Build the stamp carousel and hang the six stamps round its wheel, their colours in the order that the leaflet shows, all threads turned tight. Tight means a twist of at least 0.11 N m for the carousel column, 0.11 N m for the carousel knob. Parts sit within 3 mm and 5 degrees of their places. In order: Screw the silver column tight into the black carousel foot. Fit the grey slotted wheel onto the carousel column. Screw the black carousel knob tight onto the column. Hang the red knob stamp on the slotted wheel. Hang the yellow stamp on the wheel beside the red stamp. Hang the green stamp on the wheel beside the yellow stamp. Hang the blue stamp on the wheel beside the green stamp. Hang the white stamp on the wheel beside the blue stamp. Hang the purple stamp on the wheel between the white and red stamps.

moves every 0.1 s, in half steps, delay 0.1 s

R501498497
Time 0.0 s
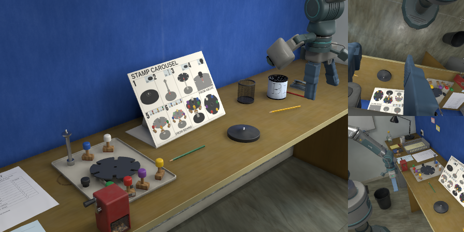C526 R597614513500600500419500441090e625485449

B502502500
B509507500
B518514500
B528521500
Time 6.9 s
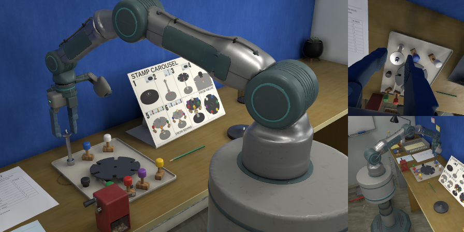C526 R408661548500600500576500565045e478554500

R501506497
hold
hold
hold
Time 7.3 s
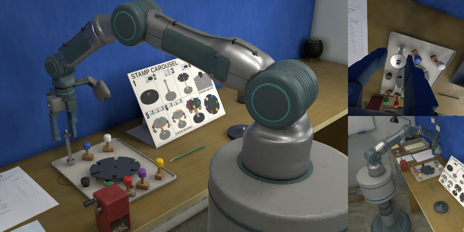C526 R408662548500600500576500565045e478554500

R503498501500500500460
R503498501500500500460
R503498498500500500460
R503496498
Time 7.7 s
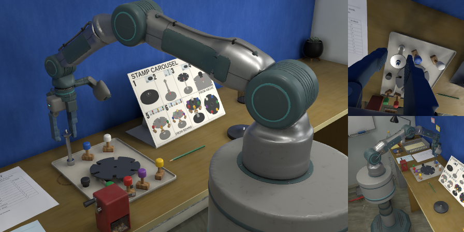C526 R408663548500600500576500565032e478555500

R503496498500500500468
hold
hold
hold
hold
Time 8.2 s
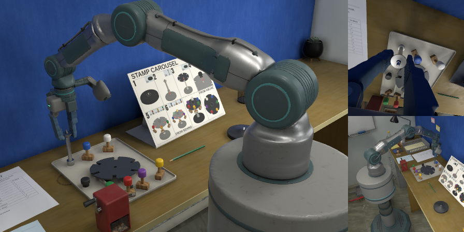C526 R408663548501600500576499565031e478555499

hold
R502472499
R503444501
R508410502
R521396503499502503500
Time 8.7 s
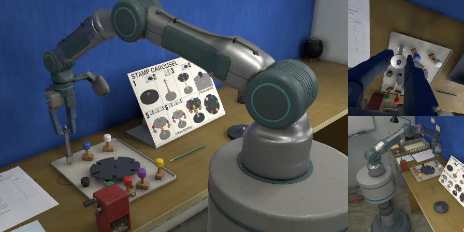C526 R408654548501600500576500565031e479549499

R553408514498508501500
R586436524500516500500
R610468532499520498500
R616484534499520498500
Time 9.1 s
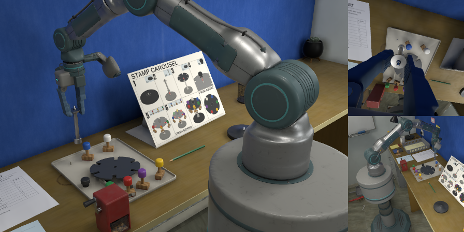C526 R422640552499600500581500558031e489532499

R617496533499520498500
R617500533500520500500
R617500533500520500500
R618500534499520498500
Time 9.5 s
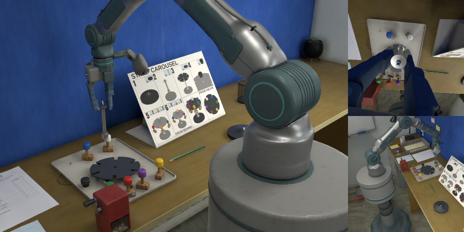C526 R446641559499600500589501546031e501522503

R616502534499520498500
R616502534499520498500
R616502534502520499500
R617502533502520499500
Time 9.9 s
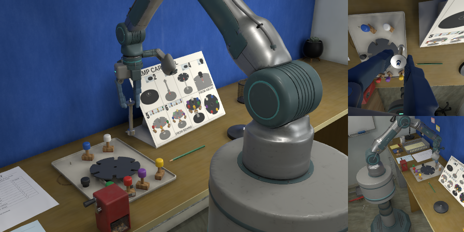C526 R469642566499600500594501534031e512517507

R617502533502520499500
R615502532499520498500
R615502532499520498500
R615502532499520498500
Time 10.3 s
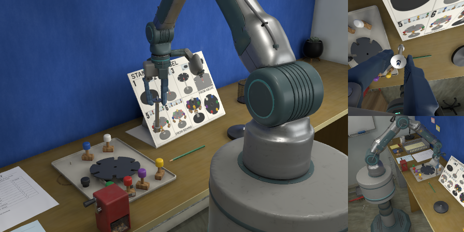C526 R492643573499600500598501520031e524514511

R616502534502520499500
R615502532502520499500
R615502532502520499500
R615502532499520498500
